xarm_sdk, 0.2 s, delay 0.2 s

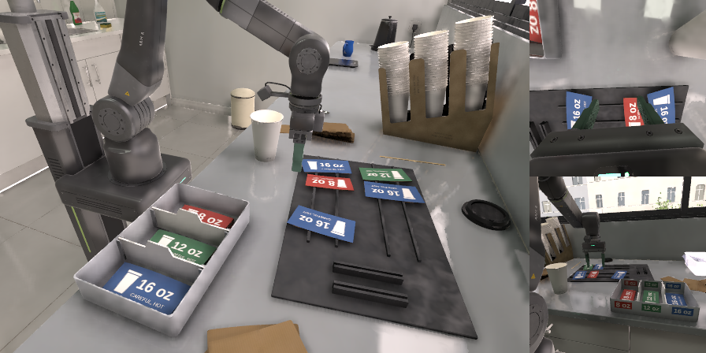R 537 -11 99, 0 -1 -100, -14 99 -1, 68. Base. Camera 630 -626 448, -22 80 -55, 96 29 4
arm.set_servo_cartesian([537.2, -11.4, 98.8, -179.7, -0.1, -171.9])
arm.set_gripper_position(528)
base.move(0.0, 0.0, 0.0)

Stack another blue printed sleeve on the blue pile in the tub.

arm.set_servo_cartesian([597.5, 66.9, 91.9, -180.2, 0.3, -167.2])
arm.set_gripper_position(559)
base.move(0.0, -0.2, 0.0)
